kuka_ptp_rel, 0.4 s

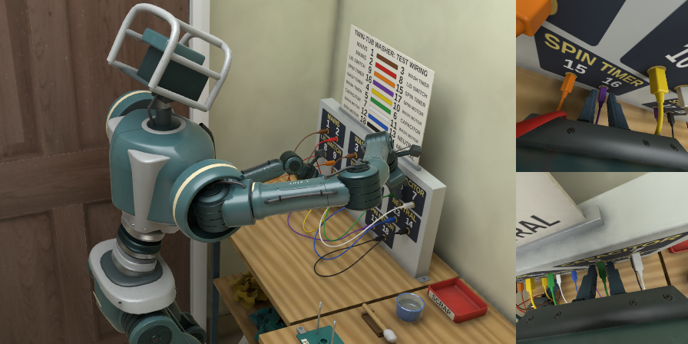R joints 105 34 -109 83 -98 57 -117, 635 -161 216, 51 10 -85, -10 -98 -18, 20. L joints 29 0 -12 78 16 -56 13, 654 100 43, 71 -30 -63, -10 -94 34, 20. Torso joints 396. Base. Camera -506 -1315 1149, 45 74 -49, 87 -49 5

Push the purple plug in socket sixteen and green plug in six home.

R: PTP_REL {A1 0.42, A2 0.39, A3 0.00, A4 1.05, A5 -0.18, A6 0.33, A7 0.63}
R: GRIP(19.8)
L: PTP_REL {A1 -0.71, A2 0.28, A3 0.07, A4 1.62, A5 0.02, A6 -0.85, A7 0.17}
